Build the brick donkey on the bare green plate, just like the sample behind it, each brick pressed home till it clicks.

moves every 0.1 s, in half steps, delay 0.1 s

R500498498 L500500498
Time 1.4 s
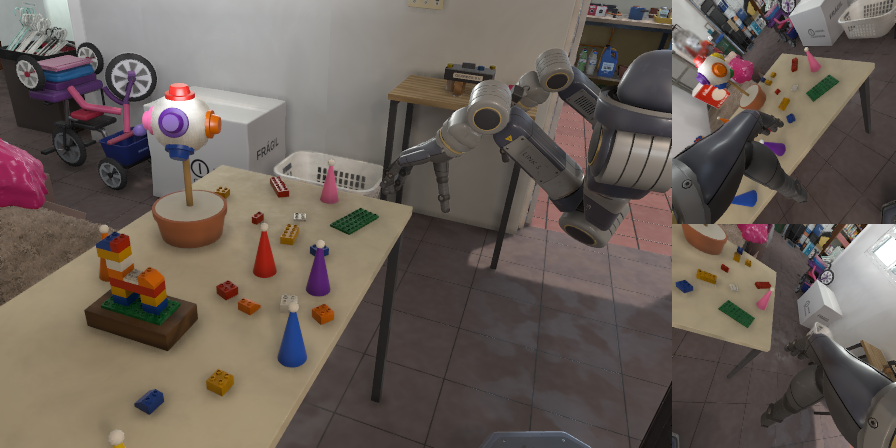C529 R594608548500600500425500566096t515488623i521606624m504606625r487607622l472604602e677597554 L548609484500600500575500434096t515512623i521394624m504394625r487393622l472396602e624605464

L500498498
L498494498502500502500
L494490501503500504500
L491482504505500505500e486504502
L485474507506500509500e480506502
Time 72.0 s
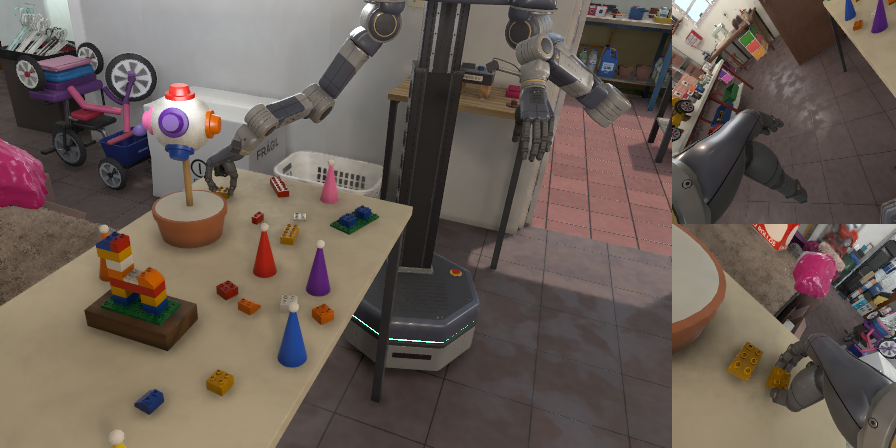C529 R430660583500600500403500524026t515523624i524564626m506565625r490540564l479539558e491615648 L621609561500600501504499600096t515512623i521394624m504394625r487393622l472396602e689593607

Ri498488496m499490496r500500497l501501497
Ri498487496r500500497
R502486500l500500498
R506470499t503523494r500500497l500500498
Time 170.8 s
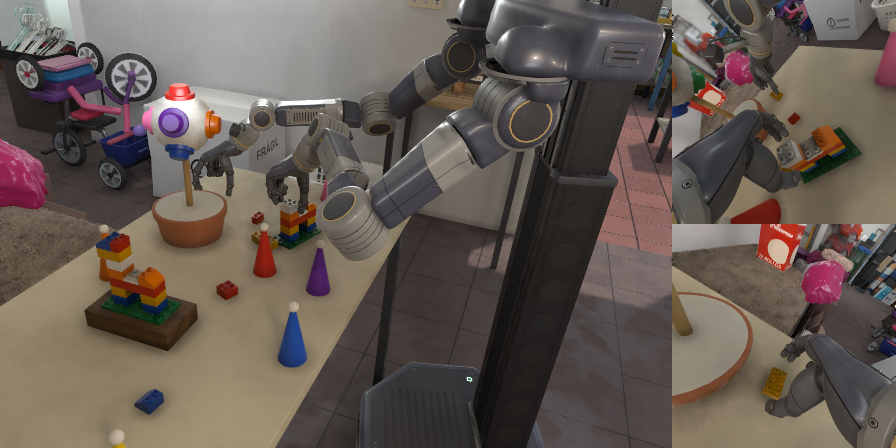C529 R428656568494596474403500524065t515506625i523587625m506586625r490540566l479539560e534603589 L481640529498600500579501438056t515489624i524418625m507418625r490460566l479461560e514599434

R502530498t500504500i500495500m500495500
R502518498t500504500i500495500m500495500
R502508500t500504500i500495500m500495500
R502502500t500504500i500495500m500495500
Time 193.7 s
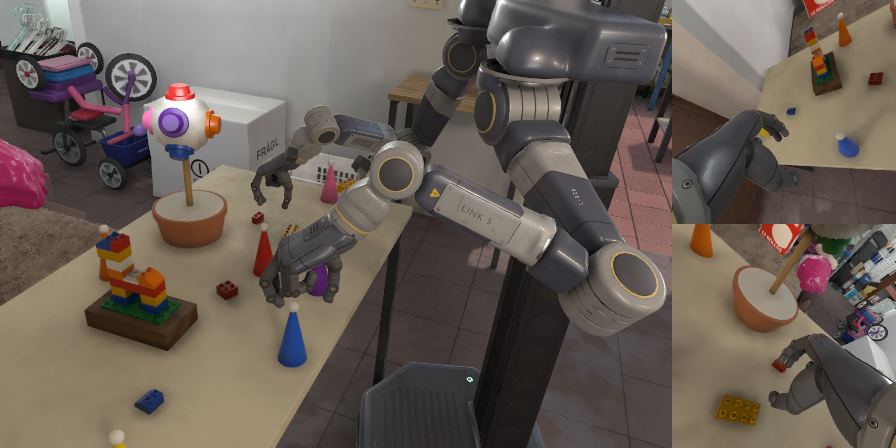C529 R466644544500600500407500538046t515516624i524577626m507577625r490540566l479539559e551620578 L496615408500600500599500511056t515489624i524418625m507418625r490460566l479461560e592590386

R456510540500518500500e471484509
R472522527500512502500
R488524512500504502500
R500522502
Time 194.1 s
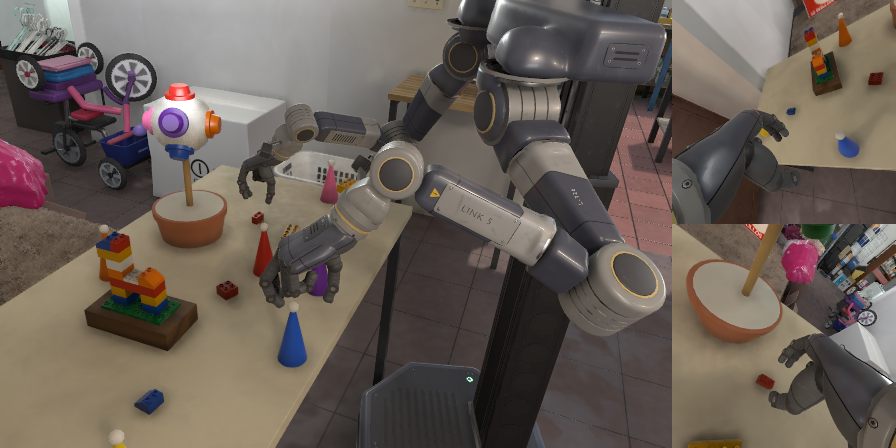C529 R459649550500600500411500546046t515516624i524577626m507577625r490540566l479539559e548618578 L496615408500600500599500511056t515489624i524418625m507418625r490460566l479461560e592590386

R502514500
R502508502
hold
hold
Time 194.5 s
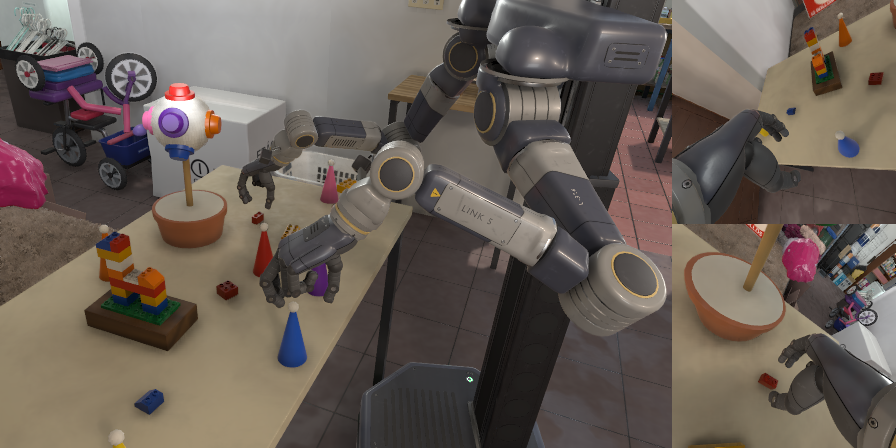C529 R459651550500600500411500546046t515516624i524577626m507577625r490540566l479539559e549619578 L496615408500600500599500511056t515489624i524418625m507418625r490460566l479461560e592590386

R502500502
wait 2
R502520502t500504500i500496500m500496500
R502538502t500505500i500495500m500495500
R502540500t500505500i500495500m500495500
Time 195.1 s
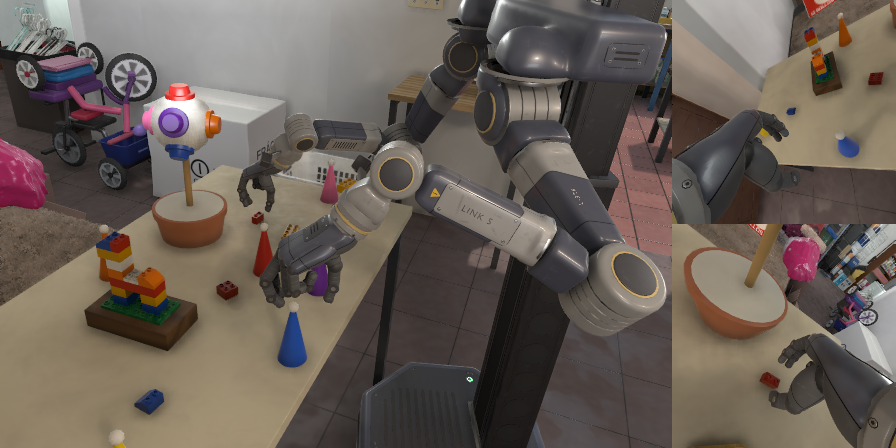C529 R459656550500600500411500546039t515519624i524573626m507573625r490540566l479539559e550620577 L496615408500600500599500511056t515489624i524418625m507418625r490460566l479461560e592590386

R500532502t500504500i500495500m500495500
R500520502t500504500i500495500m500495500
R502508502t500504500i500495500m500495500
Rt500504500i500494500m500495500
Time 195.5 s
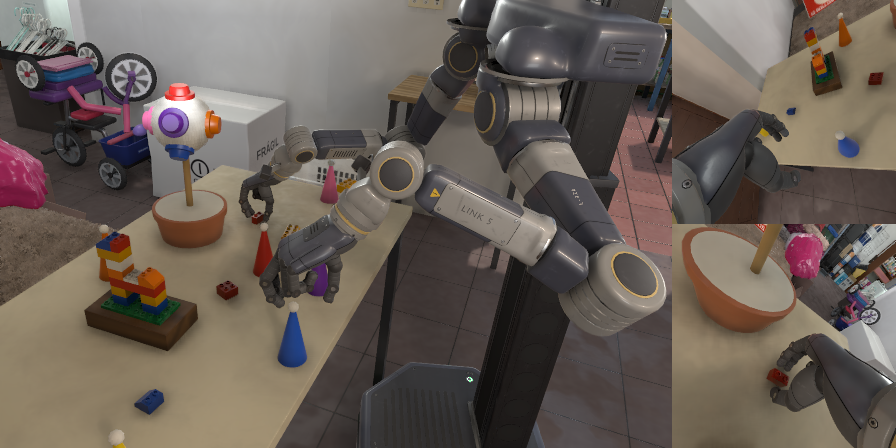C529 R459660550500600500411500546029t515524624i524567626m507568625r490540566l479539559e551620576 L496615408500600500599500511056t515489624i524418625m507418625r490460566l479461560e592590386

R502500502t500504500i500494500m500495500
Rt500505500i500494500m500495500
Rt500505500i500494500m500495500
Rt500505500i500494500m500495500
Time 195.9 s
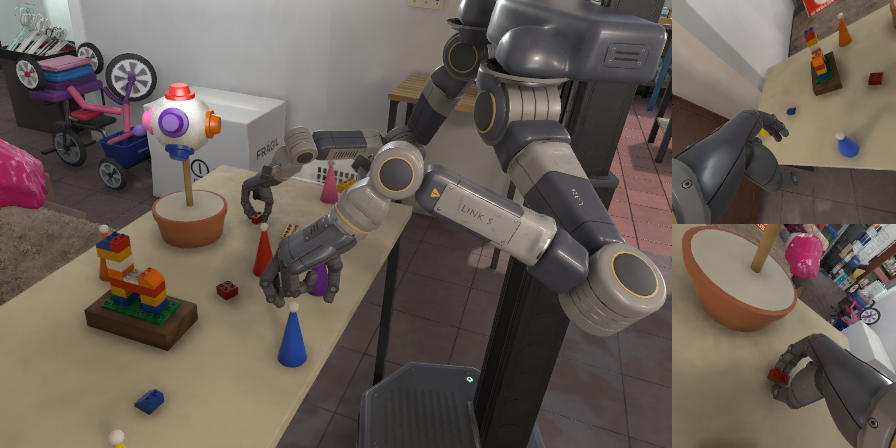C529 R459660550500600500411500546018t515528624i524561626m507562625r490540566l479539559e552620576 L496615408500600500599500511056t515489624i524418625m507418625r490460566l479461560e592590386

Rt500505500i500494500m500495500
Rt500505500i500494500m500495500
Rt500502499i500498499m500499499
Rt501510497i499495498m499496498r500500499l500501499
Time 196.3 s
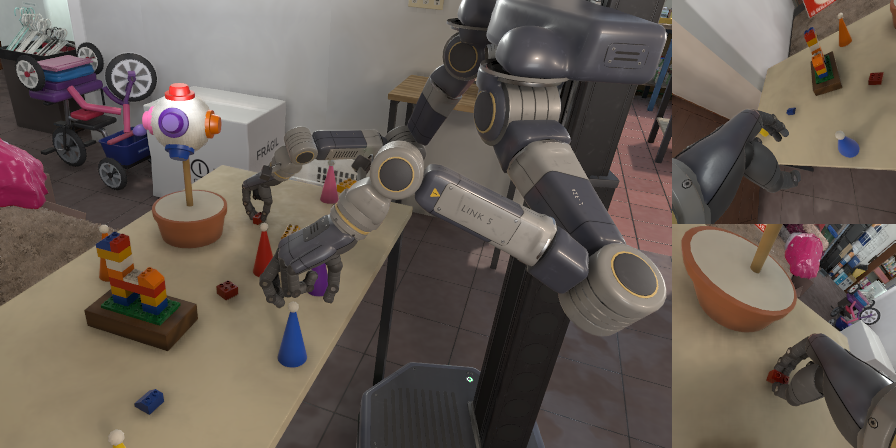C529 R459660550500600500411500546013t515530625i524557626m507559626r490540566l479539559e552620576 L496615408500600500599500511056t515489624i524418625m507418625r490460566l479461560e592590386

Rt502518494i498492496m499493496r500500497l500500498
Rt502523492i497489496m499490496l501500497
Rr500500497l501500497
R500496500i498488496m499490496r500500497
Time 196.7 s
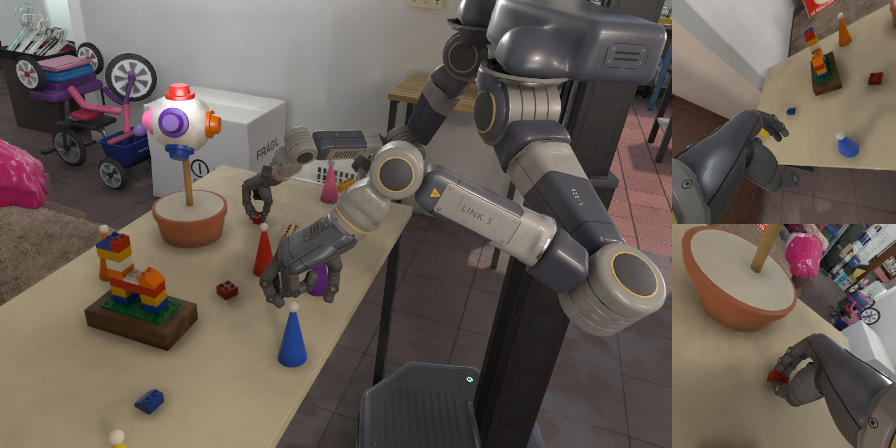C529 R459660550500600500411500546010t515532624i523557626m506558625r490540563l479539556e552620576 L496615408500600500599500511056t515489624i524418625m507418625r490460566l479461560e592590386

R502486500l501500498
R504474501i498488495r500500497l500500498
R513462502500492500500
R523454502500484500500r500501497l500500498e511498516
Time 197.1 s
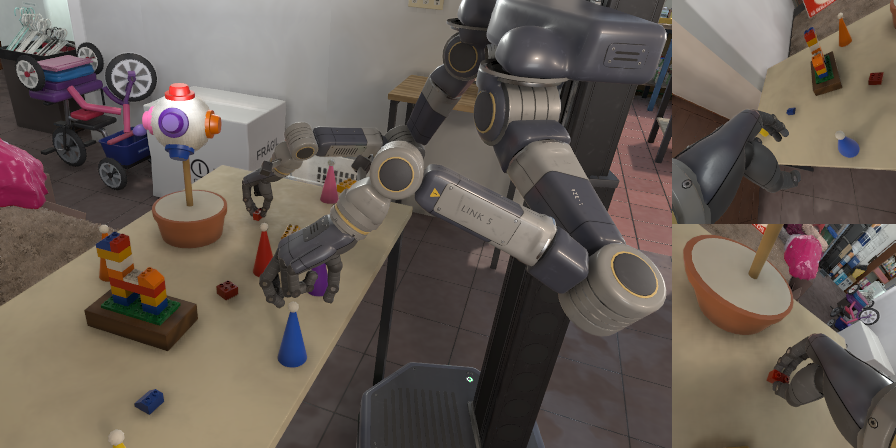C529 R461654550500600500409500542010t515532624i524556626m506558625r490540559l479539554e552620577 L496615408500600500599500511056t515489624i524418625m507418625r490460566l479461560e592590386

R533454504500474500500
R541456505500468500500
R547460504500464500500r500501498l500501499
R549462503500464500500
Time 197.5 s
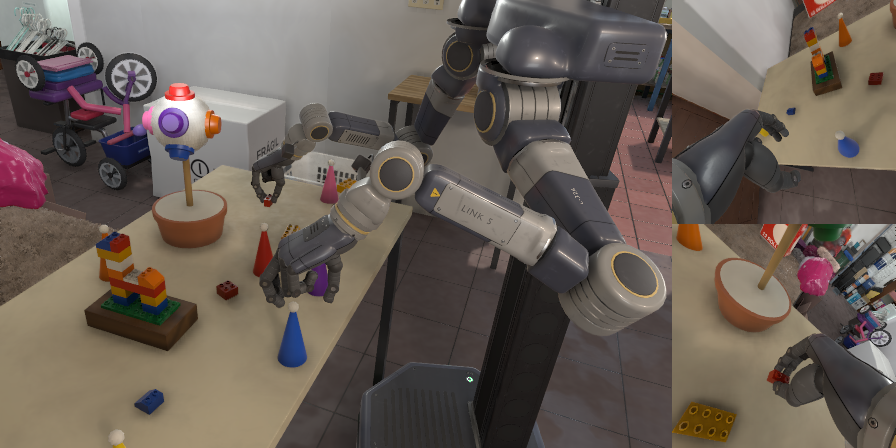C529 R469645550499600500402499522010t515532624i524556626m506558625r490541558l479539553e560622580 L496615408500600500599500511056t515489624i524418625m507418625r490460566l479461560e592590386

R551464503500464498500
R553466503500464498500r499501499l500501499
R553468503500464500500e539506503
R554470505500462500500
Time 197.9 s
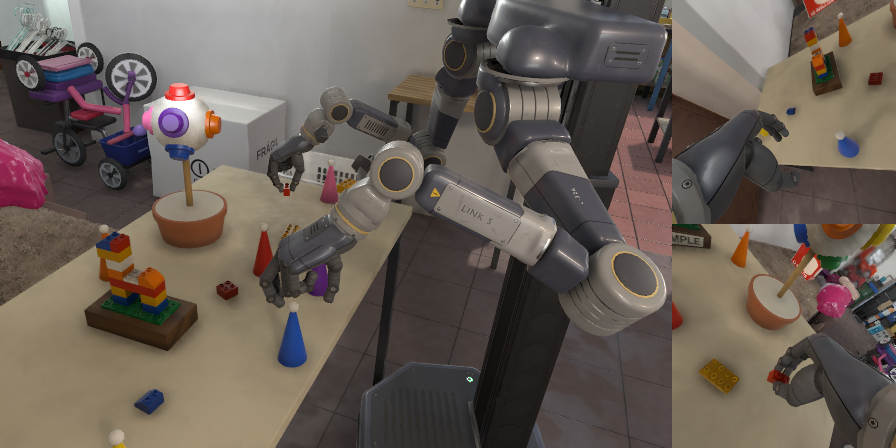C529 R481637551499600500400499491010t515532624i524556626m506558625r490542556l478541551e569624579 L496615408500600501599500511056t515489624i524418625m507418625r490460566l479461560e592590386

R556472504500462498500
R556472504500464498500
R556472504500464500500
R556472504500464500500
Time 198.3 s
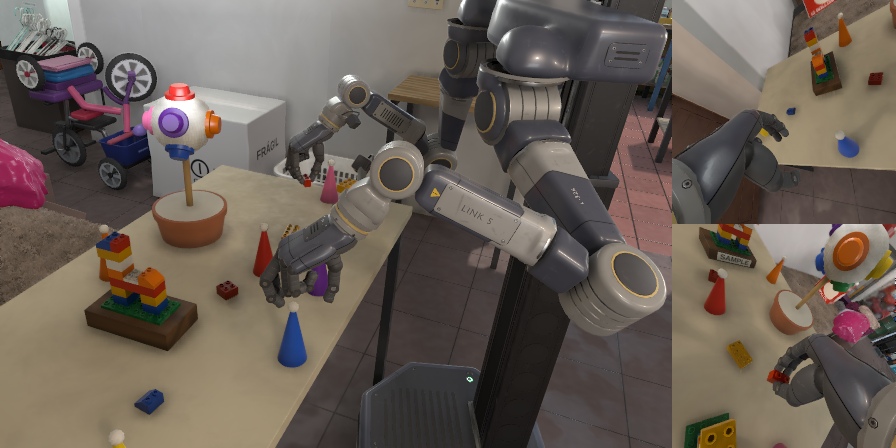C529 R492631551499600500406499467010t515532624i524556626m506558625r490542556l478541551e576625578 L496615408500600500599500511056t515489624i524418625m507418625r490460566l479461560e592590386

R555472502500464498500
R555472502500464498500
R556474504500464498500e514494520
R556476506500464498500e512494520
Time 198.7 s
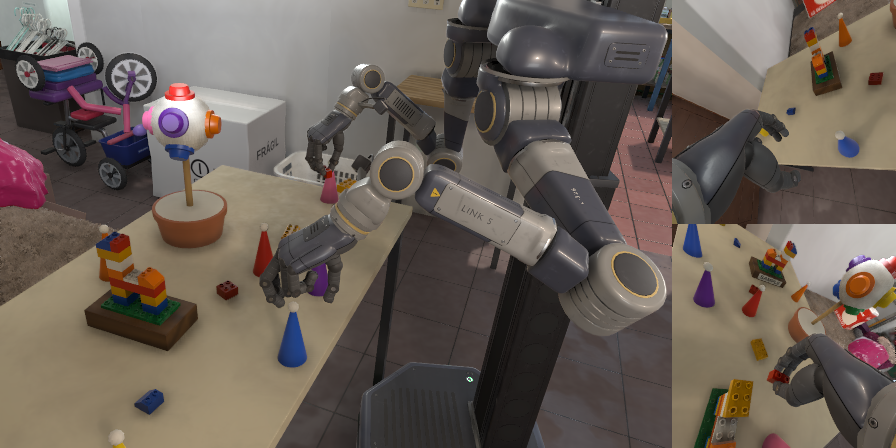C529 R504625552499600500418499442010t515532624i524556626m506558625r490542556l478541551e580625580 L496615408500600500599500511056t515489624i524418625m507418625r490460566l479461560e592590386

R556480504500466498500e513496514
R551486503500468500500e516498507
R543496504500474500500
R535506504500480498500
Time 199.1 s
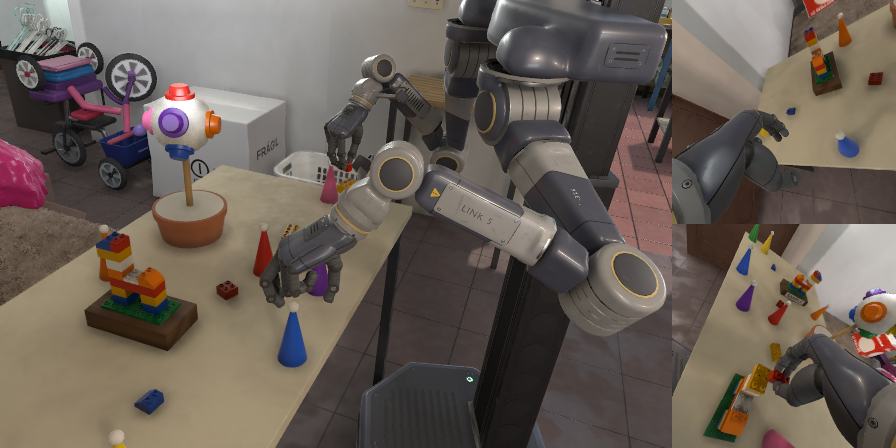C529 R515622552499600500434499425010t515532624i524556626m506558625r490542556l478541551e584624580 L496615408500600500599500511056t515489624i524418625m507418625r490460566l479461560e592590386

R523516502500488498500
R510520500
R502516500
R502512502
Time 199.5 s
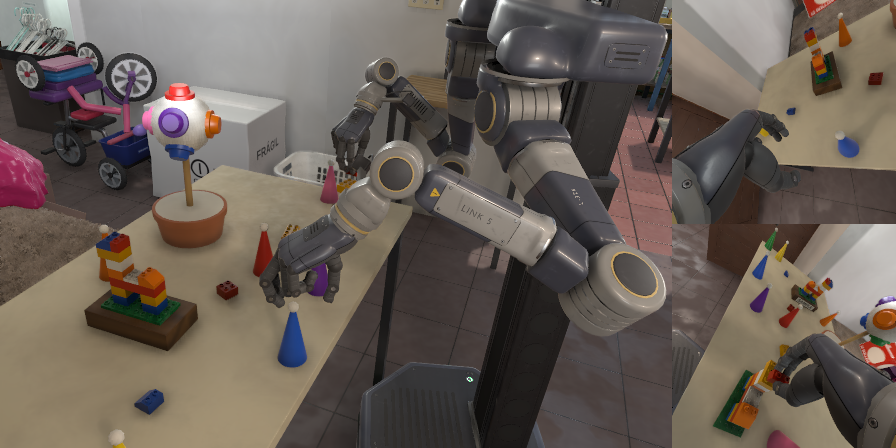C529 R517626552500600500438500421010t515532624i524556626m506558625r490542556l478541551e586626574 L496615408500600500599500511056t515489624i524418625m507418625r490460566l479461560e592590386

R502506502
R502502502
hold
hold
hold
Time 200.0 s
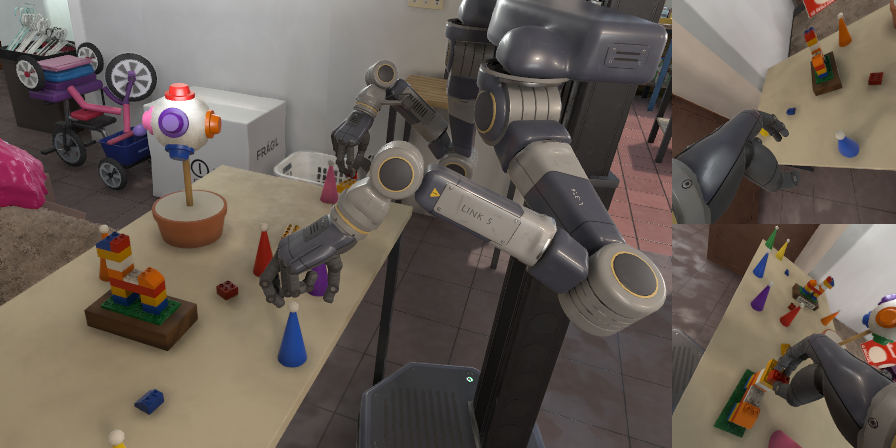C529 R518627552500600500438500421010t515532624i524556626m506558625r490542556l478541551e587627573 L496615408500600500599500511056t515489624i524418625m507418625r490460566l479461560e592590386

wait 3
R502506502498506500500
R502508500498510502500
R504506499
R502506500500502500500
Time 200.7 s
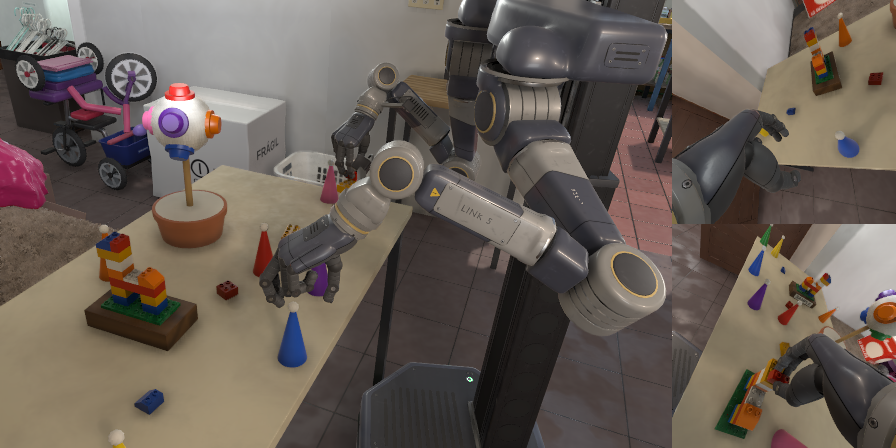C529 R518628552499600499435499424010t515532624i524556626m506558625r490542556l478541551e587628564 L496615408500600500599500511056t515489624i524418625m507418625r490460566l479461560e592590386

R502504502e495504472
R503504504e492504467
R502502500e493504473
Re494502479
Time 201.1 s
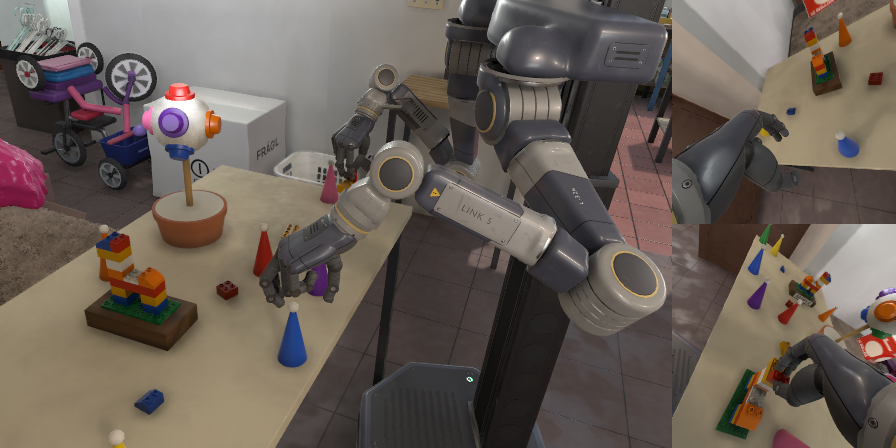C529 R518629552499600499435499424010t514532624i524556625m506558625r490542556l478541551e586629559 L496615408500600500599500511056t515489624i524418625m507418625r490460566l479461560e592590386

R502502500500500502500e490504467
R505502503e483504452
R502506502e483500450
R500510502e486498456
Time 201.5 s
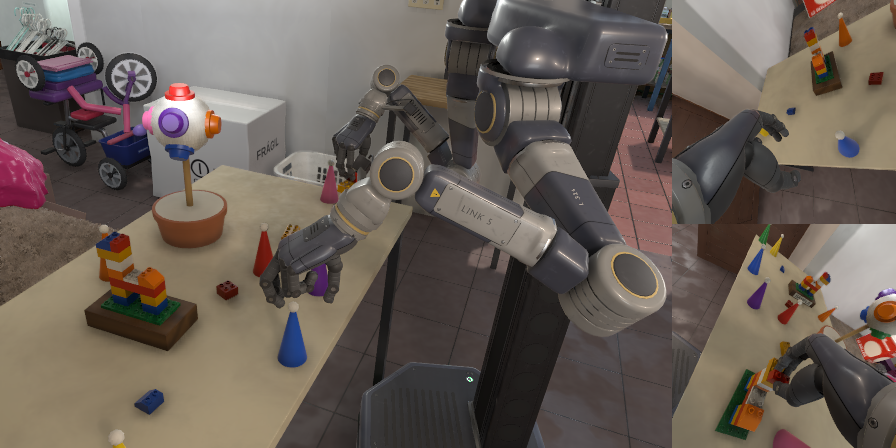C529 R518630552498600499435498424010t515532624i524556625m506558625r490542556l478541551e583629550 L496615408500600500599500511056t515489624i524418625m507418625r490460566l479461560e592590386

R500514502500500498500e489496461
R500514502e490496465
hold
hold
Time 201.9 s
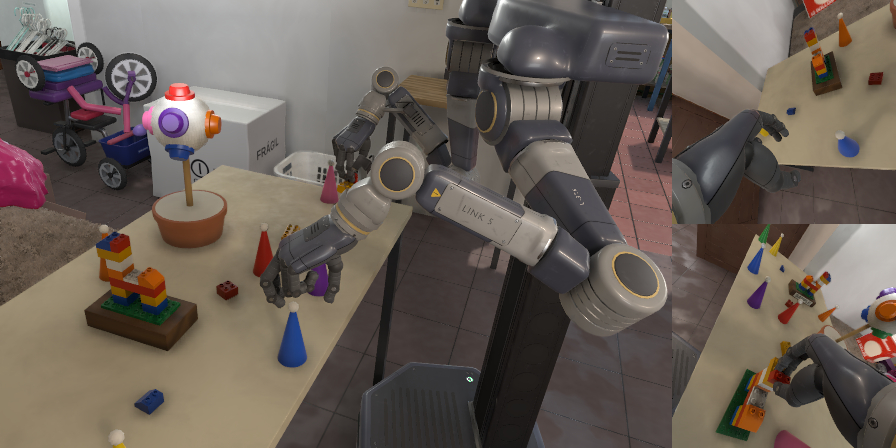C529 R518630552498600499434498425010t514531624i523555625m506557625r490542556l478541551e581629544 L497615408500600501599500511056t515489624i524418625m507418625r490460566l479461560e592590386

hold
R499506506t502517495i499492498m500493497r500501500l500501500
R499502504t501506499i500497499m500498499r500501500
R499500504t500499500i500501500m500501500r500499500l500499500
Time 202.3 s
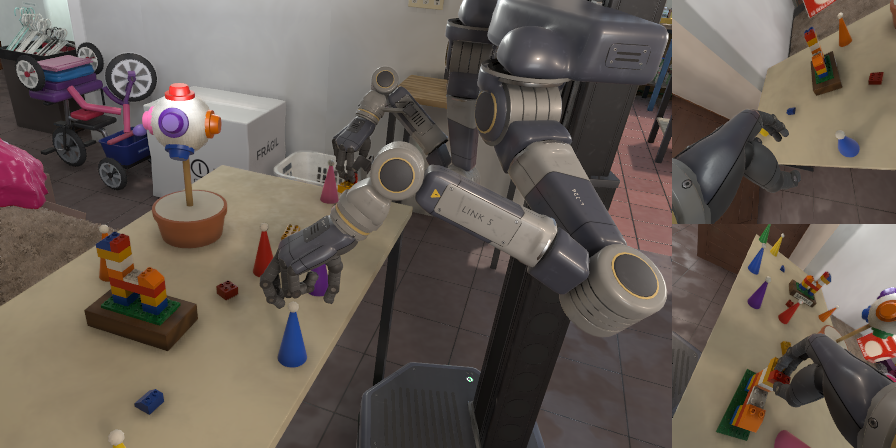C529 R518630552499600499434499425011t514530625i524556625m506558625r490543556l478542551e582629547 L496615408500600501599500511056t515489624i524418625m507418625r490460566l479461560e592590386

R501500504t500498500i499502500m500502500r500499500l500499500
Rt500497500i500503500m500503500
R500496502t500496500i500504500m500504500
R500486502498500502500t500489500i501516500m500513500r500500503l501499503e508500535
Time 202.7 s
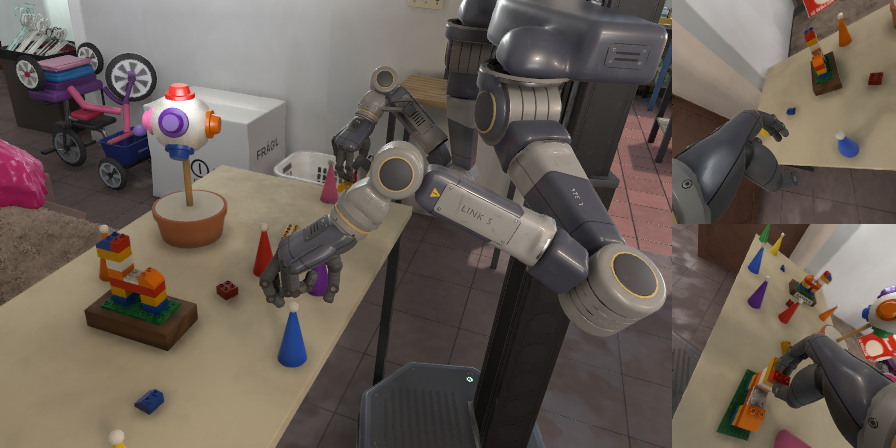C529 R518630552499600499434499425017t514527625i524559625m506561625r490542556l478541551e583629551 L496615408500600501599500511056t515489624i524418625m507418625r490460566l479461560e592590386

R503476504495502505500t501485500i500517500m500518500r500499503e507500541
R502466510493506505500t501489500i500517500r500499507l501499506e504498546
R501462518493514505500m500509500e500496547
R497464527494522503500e500496547
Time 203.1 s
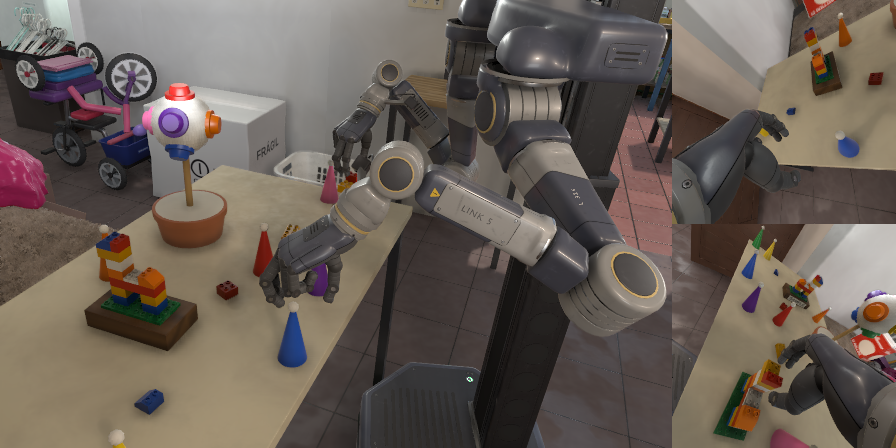C529 R517623554495600495430493428048t515514625i524578625m506578625r490541562l478539557e584629561 L496615408500600500599500511056t515489624i524418625m507418625r490460566l479461560e592590386

R495472540498528500500r500499503l500500502e501494549
R492480548500530498500r500500502e501492540
R493488550499530496500r500500502l501500502
R491494552501530496500
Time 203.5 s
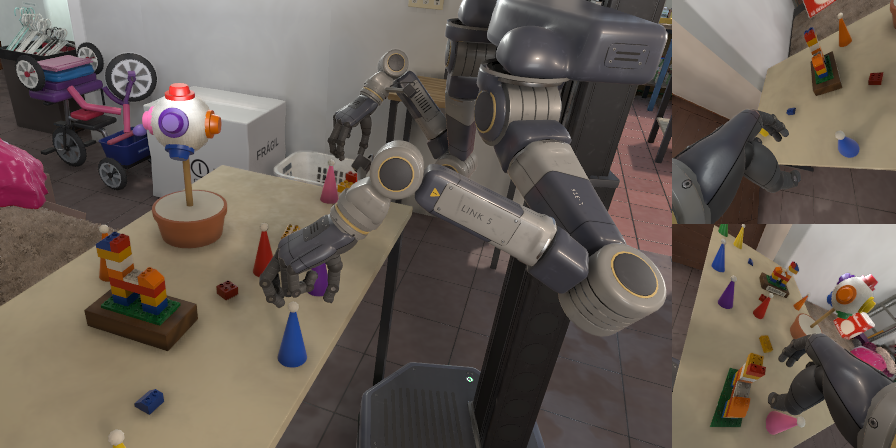C529 R515618565496600495415494448050t515514625i524579625m506579625r490540565l479539559e584627570 L496615408500600500599500511056t515489624i524418625m507418625r490460566l479461560e592590386

R491496552502532498500
R493494552502532498500
R493494552502530498500
R491494552502530498500
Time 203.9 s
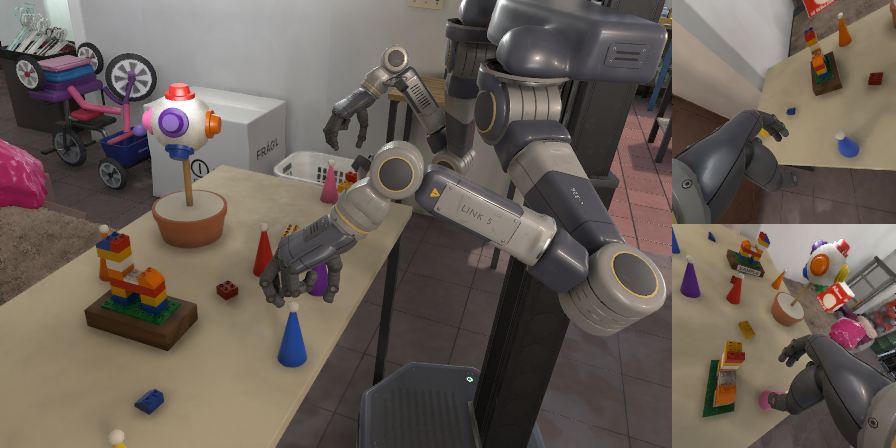C529 R513617575497600497406496467050t515514625i524579625m506579625r490540566l479539560e584626575 L496615408500600500599500511056t515489624i524418625m507418625r490460566l479461560e592590386

R491496552502530498500
R493494550502530498500
R493494552502530500500
R491494552502530500500
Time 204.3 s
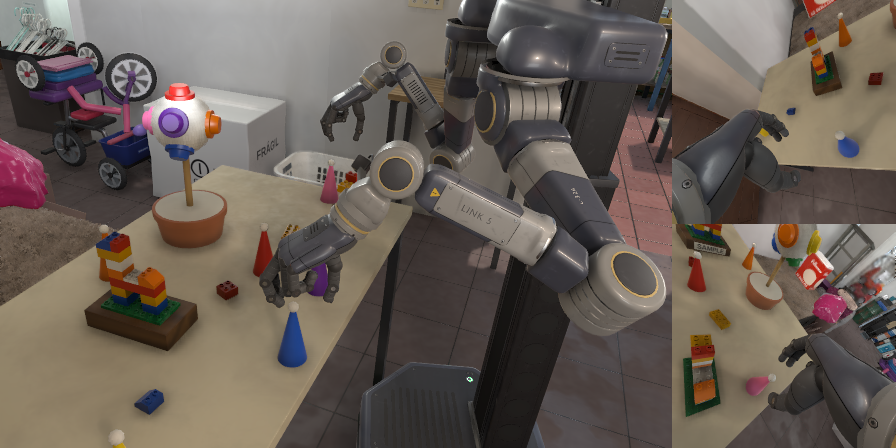C529 R511616588498600498400498493050t515514625i524579625m506579625r490540566l479539560e584625579 L496615408500600500599500511056t515489624i524418625m507418625r490460566l479461560e592590386

R491494550502530498500e501490528
R492496548502528498500e501490528
R494496546502526500500
R495496538502522500500
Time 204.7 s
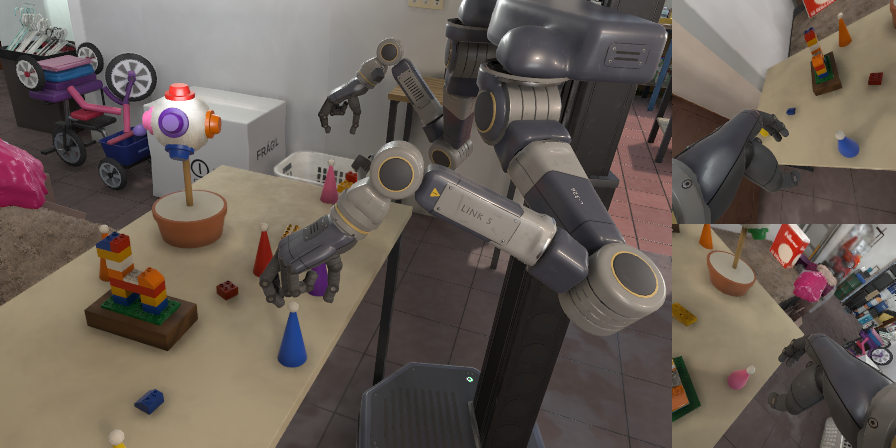C529 R509615597499600499401499512050t515514625i524579625m506579625r490540566l479539560e583623585 L496615408500600500599500511056t515489624i524418625m507418625r490460566l479461560e592590386

R497496529502518500500
R498496523502514500500
R499498514500510500500
R501498506
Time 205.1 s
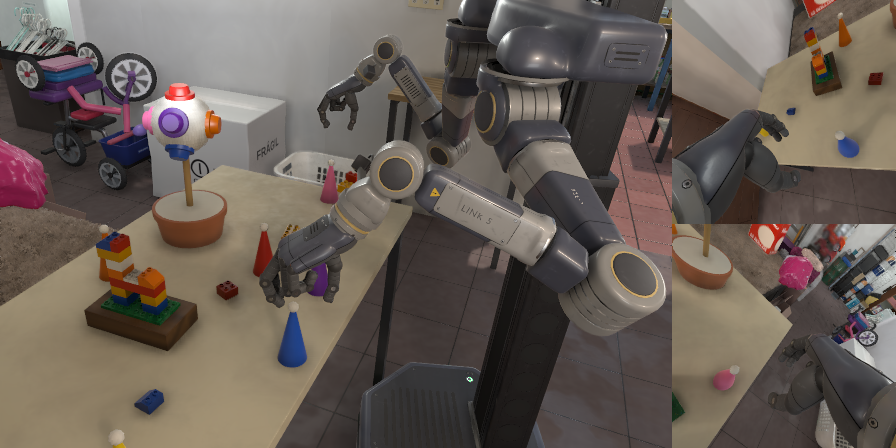C529 R508615603500600500403500523050t515514625i524579625m506579625r490540566l479539560e582622587 L496615408500600500599500511056t515489624i524418625m507418625r490460566l479461560e592590386

hold
hold
hold
B499502497
B498508488
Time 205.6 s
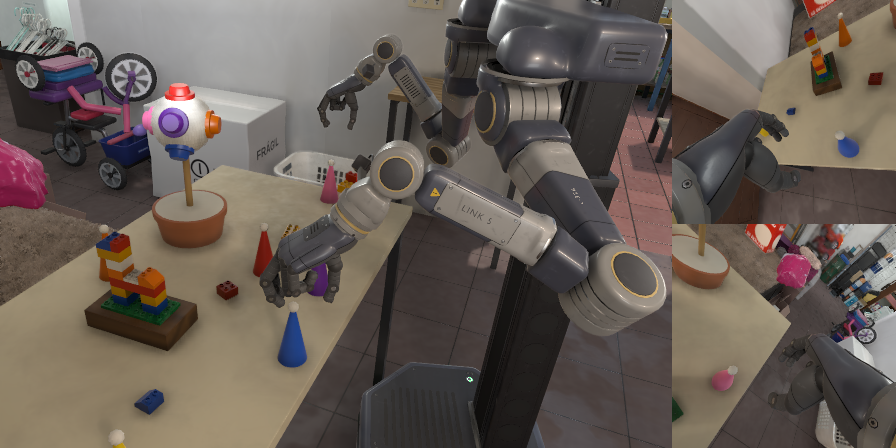C529 R508615603500600500403500524050t515514625i524579625m506579625r490540566l479539560e583621587 L496615408500600500599500511056t515489624i524418625m507418625r490460566l479461560e592590385

B496517475
B494526462
R503496493 B493533451
B493540442
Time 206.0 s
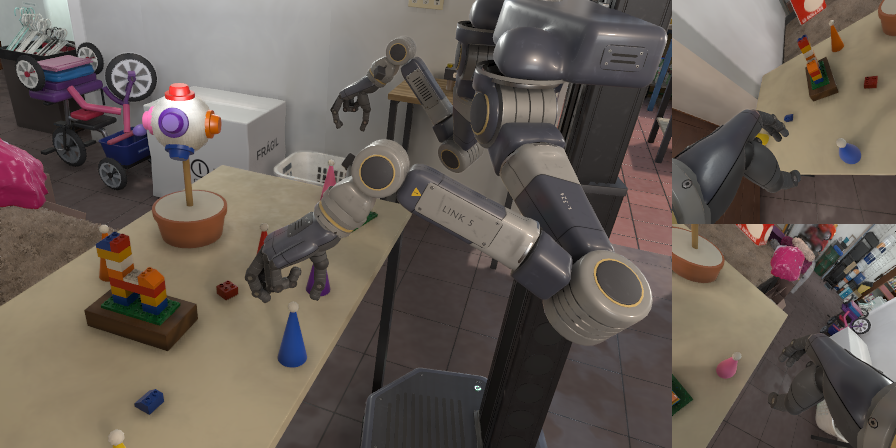C529 R522615601500600500406500534050t515514625i524579625m506579625r490540566l479539560e594622577 L489615409500600500600500500056t515489624i524418625m507418625r490460566l479461560e581590376

B492545434
B491548429
B491549426
B491550427
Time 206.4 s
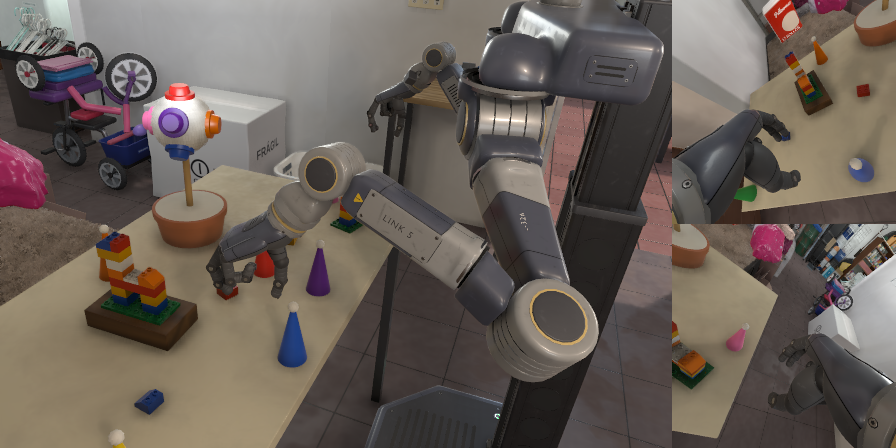C529 R547615593499600500415500553050t515514625i524579625m506579625r490540566l479539560e612622555 L473615413500600500598500479056t515489624i524418625m507418625r490460566l479461560e556590361

B491548429
B492545434
B493540440
B493534449
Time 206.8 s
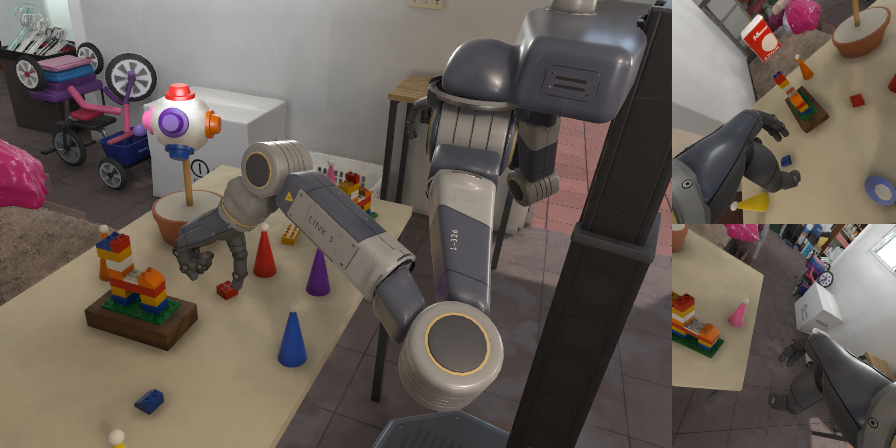C529 R569614581499600500428499570050t515514625i524579625m506579625r490540566l479539560e625622530 L459615419501600500591500459056t515489624i524418625m507418625r490460566l479461560e530590352

B494526460
B496518473
B498509486
hold
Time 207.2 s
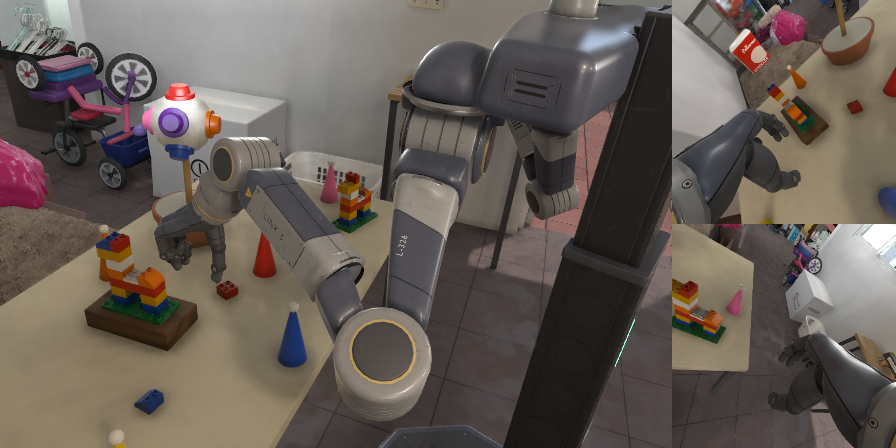C529 R577614574500600500435499576050t515514625i524579625m506579625r490540566l479539560e629622518 L454615423501600500587500451056t515489624i524418625m507418625r490460566l479461560e518590350

hold
hold
hold
hold
